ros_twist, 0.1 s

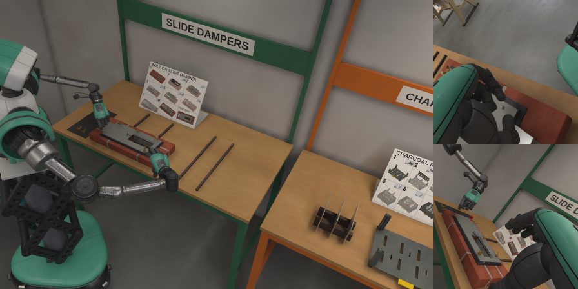R 475 -301 238, -1 65 -76, 0 76 65, 96, tips 15 -8 124, 21 102 125, 4 103 125, -13 103 121, -27 98 105. L 359 231 96, 0 0 -100, 1 100 0, 11, tips 17 -28 106, 17 -66 108, 6 -43 74, -10 -41 66, -21 -39 60. Base. Camera 120 -1430 1397, 39 64 -66, 88 -46 8

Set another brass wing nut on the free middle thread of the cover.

right_twist: {linear: {x: 0.000, y: 0.000, z: 0.000}, angular: {x: 0.00, y: 0.00, z: 0.00}}
right_gripper: {position: 0.096}
right_thumb: {thumb_x: 0.000, thumb_y: 0.000, thumb_z: 0.000}
right_index: {index_x: 0.000, index_y: 0.000, index_z: 0.000}
right_middle: {middle_x: 0.000, middle_y: 0.000, middle_z: 0.000}
right_ring: {ring_x: 0.000, ring_y: 0.000, ring_z: 0.000}
right_little: {little_x: 0.000, little_y: 0.000, little_z: 0.000}
left_twist: {linear: {x: -0.139, y: 0.194, z: 0.004}, angular: {x: 0.01, y: 0.05, z: -0.20}}
left_gripper: {position: 0.012}
left_thumb: {thumb_x: 0.000, thumb_y: 0.000, thumb_z: 0.000}
left_index: {index_x: 0.000, index_y: 0.000, index_z: 0.000}
left_middle: {middle_x: 0.000, middle_y: 0.000, middle_z: 0.000}
left_ring: {ring_x: 0.000, ring_y: 0.000, ring_z: 0.000}
left_little: {little_x: 0.000, little_y: 0.000, little_z: 0.000}
cmd_vel: {linear: {x: 0.000, y: 0.000}, angular: {z: 0.00}}
